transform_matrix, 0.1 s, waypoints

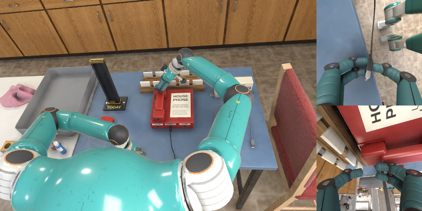R 641 -48 108, 13 57 -81, -98 21 -1, 25, tips 0 -22 129, 12 20 131, -12 20 131. L 274 48 3, 0 0 -100, -96 29 0, 3, tips 0 13 129, 12 -10 131, -12 -5 129. Base. Camera -121 -212 880, 63 16 -76, 9 -99 -13
right matrix: -0.162 -0.978 0.134 0.641 -0.792 0.210 0.573 -0.048 -0.588 -0.013 -0.808 0.108; gripper: 0.025; thumb: 0.000 -0.022 0.129; index: 0.012 0.020 0.131; middle: -0.012 0.020 0.131
left matrix: -0.294 -0.956 -0.003 0.274 -0.956 0.294 -0.001 0.048 0.002 0.002 -1.000 0.003; gripper: 0.003; thumb: 0.000 0.013 0.129; index: 0.012 -0.010 0.131; middle: -0.012 -0.005 0.129
base: 0.000 0.000 0.000

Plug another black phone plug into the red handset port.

right matrix: -0.161 -0.978 0.131 0.636 -0.795 0.207 0.570 -0.048 -0.584 -0.012 -0.811 0.097; gripper: 0.034; index: 0.012 0.038 0.138
left matrix: -0.294 -0.956 -0.003 0.287 -0.956 0.294 -0.001 0.055 0.002 0.002 -1.000 0.022; gripper: 0.000; thumb: 0.000 0.008 0.126; index: 0.012 -0.003 0.128; middle: -0.012 -0.003 0.129
